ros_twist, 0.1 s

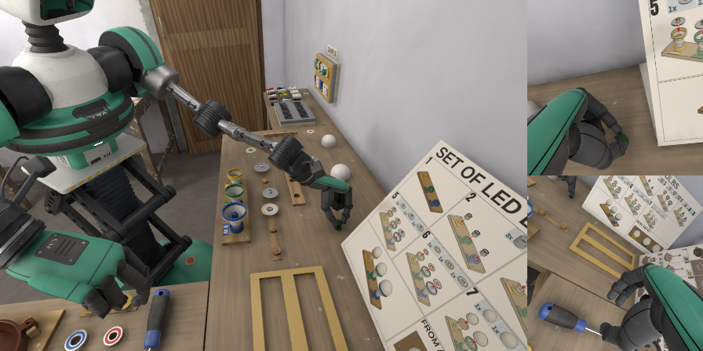R 506 -276 955, 1 0 -100, 89 45 1, 32, tips 15 23 124, 24 71 125, 6 70 125, -10 40 66, -22 39 59. L 734 121 828, 28 -24 -93, -65 -76 0, 1, tips 15 -35 124, 16 -58 125, 6 -44 71, -10 -40 63, -21 -39 57. Base. Camera 797 -351 1297, -40 71 -58, 89 46 -6

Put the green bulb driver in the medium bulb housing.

right_twist: {linear: {x: 0.000, y: 0.000, z: 0.000}, angular: {x: 0.00, y: 0.00, z: 0.00}}
right_gripper: {position: 0.032}
right_thumb: {thumb_x: 0.000, thumb_y: 0.000, thumb_z: 0.000}
right_index: {index_x: 0.000, index_y: 0.000, index_z: 0.000}
right_middle: {middle_x: 0.000, middle_y: 0.000, middle_z: 0.000}
right_ring: {ring_x: 0.000, ring_y: 0.000, ring_z: 0.000}
right_little: {little_x: 0.000, little_y: 0.000, little_z: 0.000}
left_twist: {linear: {x: -0.020, y: 0.001, z: 0.103}, angular: {x: 0.00, y: 0.00, z: -0.35}}
left_gripper: {position: 0.000}
left_thumb: {thumb_x: 0.000, thumb_y: 0.000, thumb_z: 0.000}
left_index: {index_x: 0.000, index_y: 0.000, index_z: 0.000}
left_middle: {middle_x: 0.000, middle_y: 0.000, middle_z: -0.009}
left_ring: {ring_x: 0.000, ring_y: 0.000, ring_z: 0.000}
left_little: {little_x: 0.000, little_y: 0.000, little_z: 0.000}
cmd_vel: {linear: {x: 0.000, y: 0.000}, angular: {z: 0.00}}
